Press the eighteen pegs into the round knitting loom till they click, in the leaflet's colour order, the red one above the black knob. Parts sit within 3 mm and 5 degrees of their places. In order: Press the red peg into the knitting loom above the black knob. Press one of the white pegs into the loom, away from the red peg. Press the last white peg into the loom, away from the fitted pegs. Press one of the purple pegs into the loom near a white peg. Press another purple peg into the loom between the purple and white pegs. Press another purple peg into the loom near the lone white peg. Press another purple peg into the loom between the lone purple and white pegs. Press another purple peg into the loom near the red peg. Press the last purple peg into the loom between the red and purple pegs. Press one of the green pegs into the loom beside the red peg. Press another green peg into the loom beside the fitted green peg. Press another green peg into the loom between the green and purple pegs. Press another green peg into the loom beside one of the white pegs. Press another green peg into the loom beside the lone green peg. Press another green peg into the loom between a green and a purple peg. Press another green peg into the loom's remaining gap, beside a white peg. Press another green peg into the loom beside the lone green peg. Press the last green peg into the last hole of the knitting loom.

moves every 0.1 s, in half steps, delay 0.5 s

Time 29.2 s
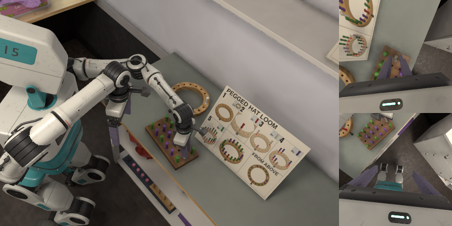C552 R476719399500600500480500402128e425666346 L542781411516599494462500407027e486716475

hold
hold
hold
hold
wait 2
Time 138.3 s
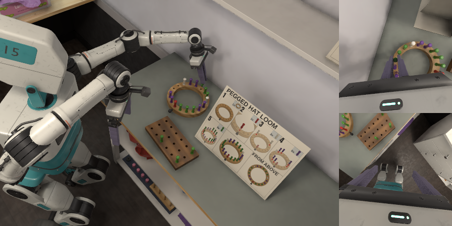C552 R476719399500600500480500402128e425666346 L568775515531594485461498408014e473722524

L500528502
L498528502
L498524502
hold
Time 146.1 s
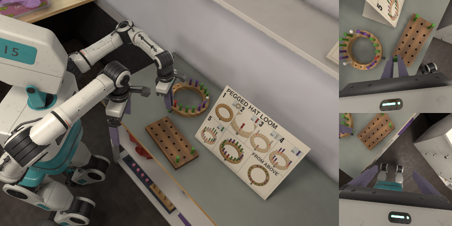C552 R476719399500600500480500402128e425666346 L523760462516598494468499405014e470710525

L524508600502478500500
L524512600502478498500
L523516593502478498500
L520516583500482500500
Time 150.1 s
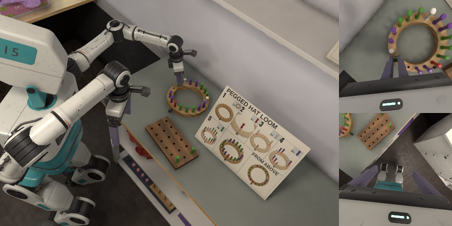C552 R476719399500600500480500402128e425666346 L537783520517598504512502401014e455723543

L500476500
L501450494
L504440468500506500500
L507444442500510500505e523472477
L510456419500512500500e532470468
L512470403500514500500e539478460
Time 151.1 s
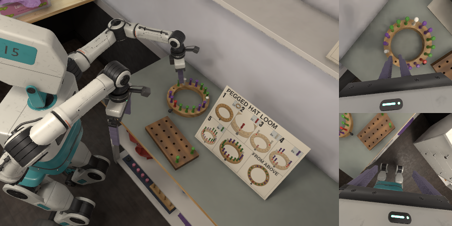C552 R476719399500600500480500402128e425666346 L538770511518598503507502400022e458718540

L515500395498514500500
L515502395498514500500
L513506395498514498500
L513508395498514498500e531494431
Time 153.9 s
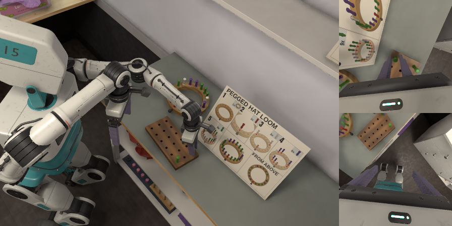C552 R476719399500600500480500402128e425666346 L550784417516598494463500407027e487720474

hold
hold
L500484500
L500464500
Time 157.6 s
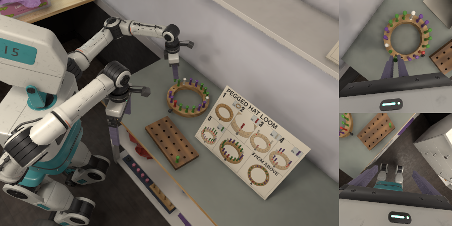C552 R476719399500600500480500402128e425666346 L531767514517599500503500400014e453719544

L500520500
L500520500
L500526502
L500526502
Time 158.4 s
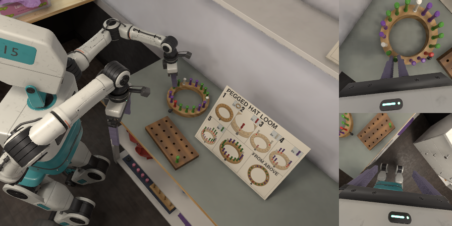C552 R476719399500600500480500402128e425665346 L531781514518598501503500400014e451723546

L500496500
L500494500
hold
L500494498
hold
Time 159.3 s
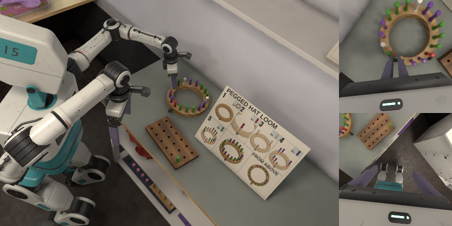C552 R476719399500600500480500402128e425666346 L531782514518598501503500400014e451723546

L500504500500500500508
hold
hold
hold
hold
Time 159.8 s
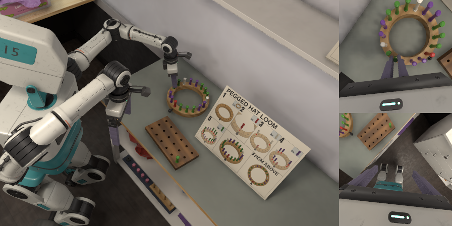C552 R476719399500600500480500402128e425665346 L531782514518598501503500400014e451723546

hold
hold
L500476500
L501450494
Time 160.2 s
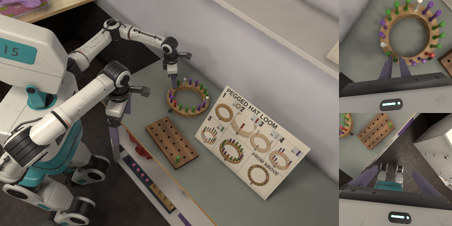C552 R476719399500600500480500402128e425665346 L531783514518598501503500400022e451723546

L500440468500504500500
L500444437500508500505
L503456412500512500500e536470468
L503470398500512502500e543468459
L501482391500512500500e546472453
L502490389500512500500
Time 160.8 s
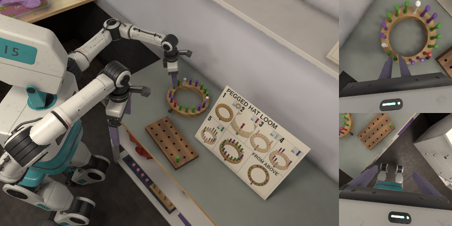C552 R476719399500600500480500402128e425665346 L531777514518598500503500400022e452722545

L502494389500512500500
L502498389500512500500
L502500389498512500500
L504502390498512500500e541484432
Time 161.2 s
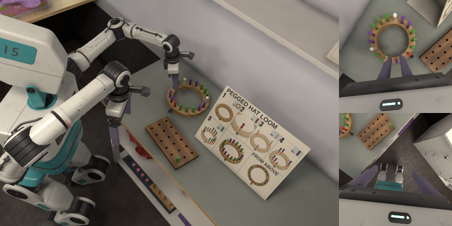C552 R476719399500600500480500402128e425665346 L531767496517598499495500400027e459716538

L504506390498512500500
L502508389498512500500
L502510389498512500500
L504512390500512500500
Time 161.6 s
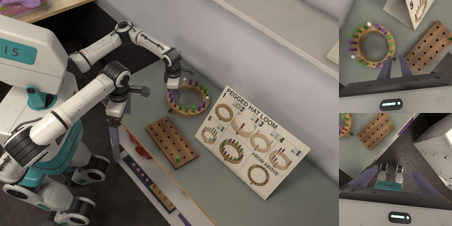C552 R476719399500600500480500402128e425666346 L532766471517598498486501401027e470712526

L502514389500512498500e523496410
L501516391498512498500e517498411
L502516400498510498500e512506415
L503520410498510500500e508510420
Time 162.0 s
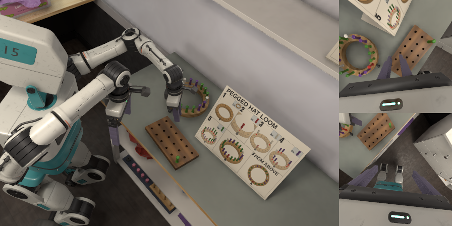C552 R476719399500600500480500402128e425666346 L532767446516599496477500403027e479710510

L503520430498508500500
L502516454498506498500
L501508478
L501502494
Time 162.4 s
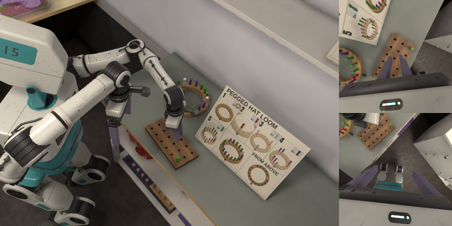C552 R476719399500600500480500402128e425666346 L533770422516599495468500405027e484710490

L500500500500500500500
hold
hold
L500522500
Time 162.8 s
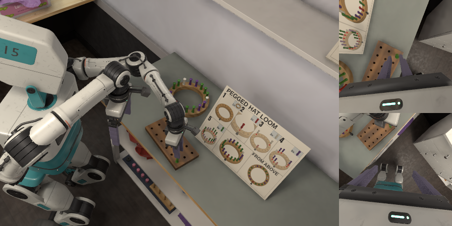C552 R476719399500600500480500402128e425666346 L533774406516599494462500407027e485712475

L500542500
L502544500
L502534500
L500518500
hold
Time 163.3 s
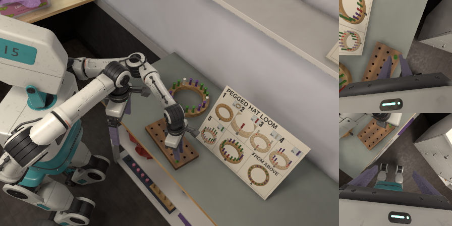C552 R476719399500600500480500402128e425666346 L533775405516598493462500407027e485713475

hold
L500500500500500500473
hold
hold
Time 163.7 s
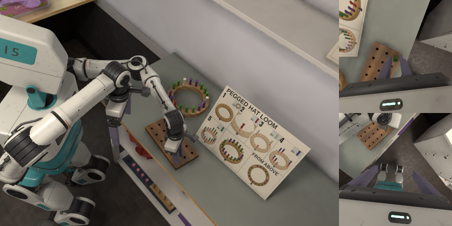C552 R476719399500600500480500402128e425666346 L533783405516599493462500407027e486717475

hold
hold
hold
L500484500
L500464500
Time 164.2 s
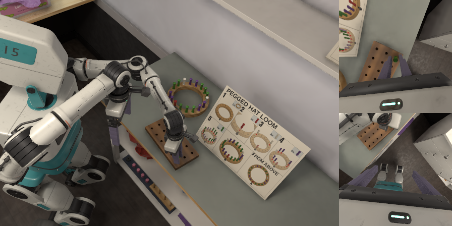C552 R476719399500600500480500402128e425666346 L533784405516598493462500407015e486717475

L500436500
L500420504500498500500e491460495
L498426532500488500500e492460519
L494446562500478500500e492466549
L495464586500472500500
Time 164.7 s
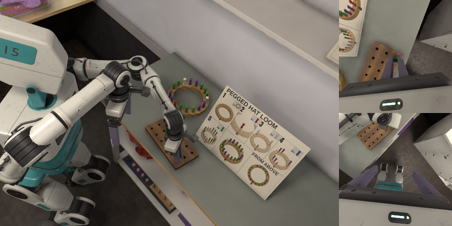C552 R476719399500600500480500402128e425666346 L533782405516598493462500407014e486717475

L494474598500468502500
L494482602500468502500
L494490602502468502500e483492576
L495494602502468502500e477490574
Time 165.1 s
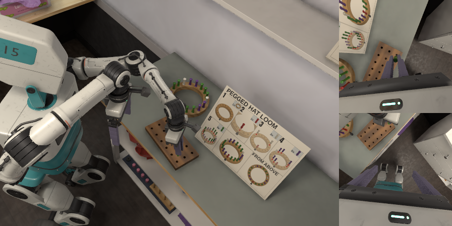C552 R476719399500600500480500402128e425665346 L533767408517598494466500406014e485709477

L495494602502470502500
L493498604502468500500
L493500604500468500500
L493502604500470500500
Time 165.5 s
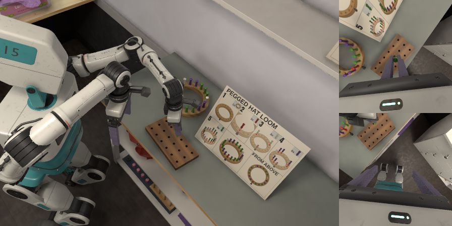C552 R476719399500600500480500402128e425666346 L532761429518598497488499401014e482706494

L493504604502468502500
L495506602502468502500e465508554
L495508602502470500500e461508554
L493510604500468500500
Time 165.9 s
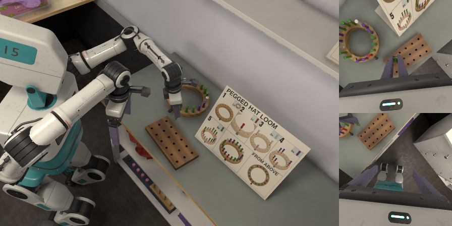C552 R476719399500600500480500402128e425666346 L530760452518598502513500401014e477705511

L494512602500468500500
L494514594502472500500
L493516586502474500500
L496516564502478500500
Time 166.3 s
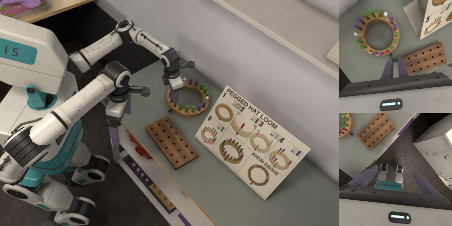C552 R476719399500600500480500402128e425666346 L529760475516599506537500407014e469708526

L499514544502486500500
L499508522500494500500
L499502506500498500500
hold
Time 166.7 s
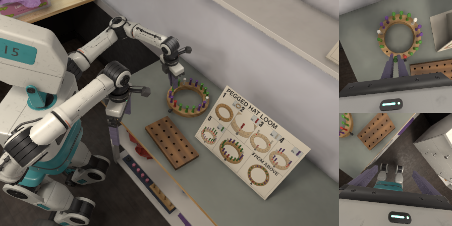C552 R476719399500600500480500402128e425666346 L528763497514598509557499418014e461713536

L500500498
L500506500
L500528500
L498550500e493508507
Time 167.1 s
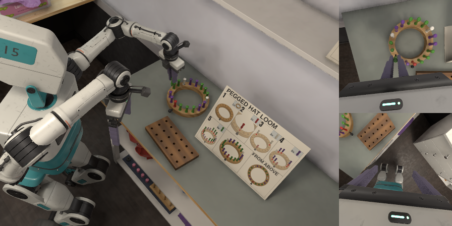C552 R476719399500600500480500402128e425666346 L527766508513599511566500425014e457716540

L498554502
L500542500
L500532500
L500524500
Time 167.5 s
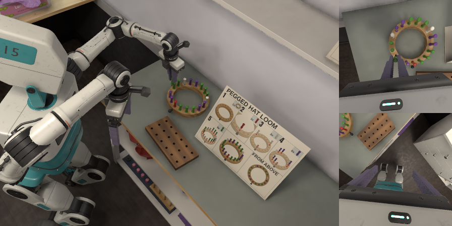C552 R476719399500600500480500402128e425666346 L527766508513598512567500425014e457716540

L500522502
L500522502
L500526502
L500526502
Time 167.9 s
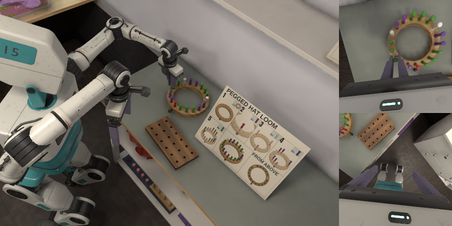C552 R476719399500600500480500402128e425666346 L527777508513598512567500425014e456718542

L500524502
hold
hold
L500506502
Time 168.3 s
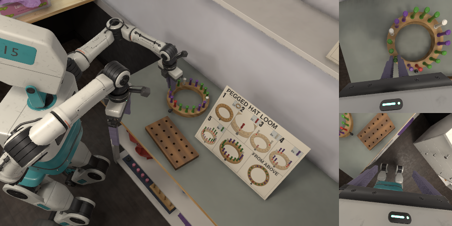C552 R476719399500600500480500402128e425666346 L527781508513598512567500425014e456720542

L500496500
L500494500
hold
L500494498
hold
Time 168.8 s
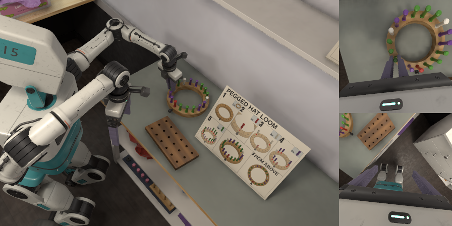C552 R476719399500600500480500402128e425666346 L527783508514598512567500425014e456720542

hold
L500500500
L500504500498500500510
L500504500498500500508
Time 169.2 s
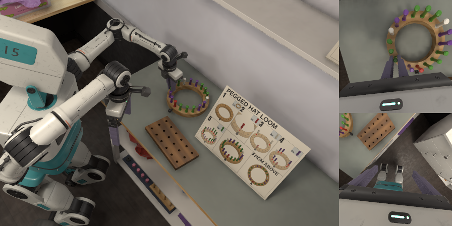C552 R476719399500600500480500402128e425666346 L527782508513598512567500425014e456720542

hold
hold
hold
hold
hold
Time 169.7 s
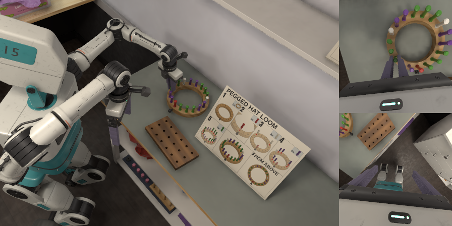C552 R476719399500600500480500402128e425666346 L527783508513599511567500425014e456720542

hold
L500476500
L498450500
L491432495
L483428490502500500538
L472428480e494472497
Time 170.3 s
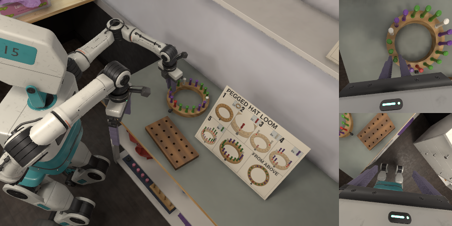C552 R476719399500600500480500402128e425666346 L527783508513599511567499425022e456720542

L459430475
L453436474
L455448474
L464462479
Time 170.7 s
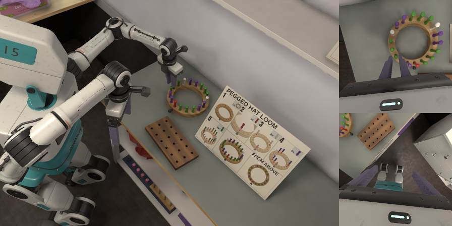C552 R476719399500600500480500402128e425666346 L525771507513599511567499425022e456718542

L474476485
L487488492
L496496498
hold
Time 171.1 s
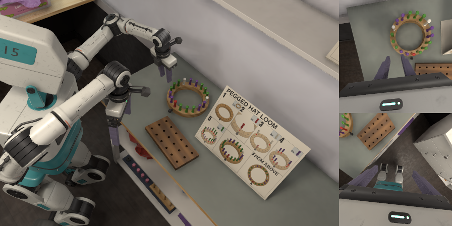C552 R476719399500600500480500402128e425666346 L516756502514598512566500425050e454713542

hold
hold
hold
hold
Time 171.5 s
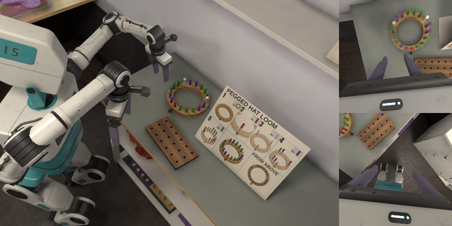C552 R476719399500600500480500402128e425666346 L512751499513598512567500425060e454711542

hold
hold
hold
hold
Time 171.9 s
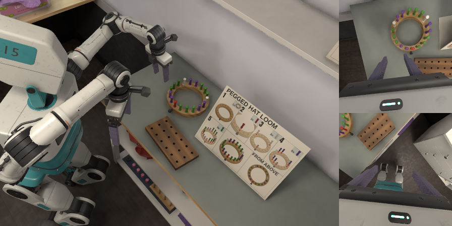C552 R476719399500600500480500402128e425666346 L512751499513598511567500425060e454711541

hold
hold
hold
hold
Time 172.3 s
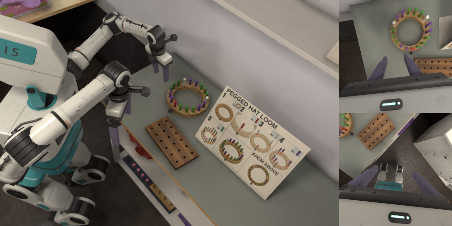C552 R476719399500600500480500402128e425666346 L512751499513598511567500425060e454711541

done
